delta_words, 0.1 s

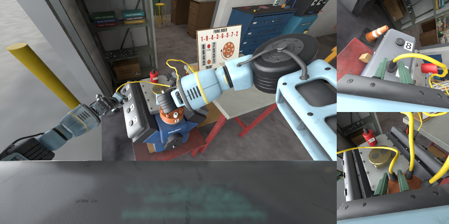R 1 445 451, 0 65 76, 100 -1 1, 26. L -316 553 551, 5 57 82, 62 -66 42, 32. Base. Head 0 52. Camera 1416, 0 79 62, 100 0 0

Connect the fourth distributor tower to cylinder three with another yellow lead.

R up 5 near 6 L left 4 up 14 near 18 tipaway 0 B500500500
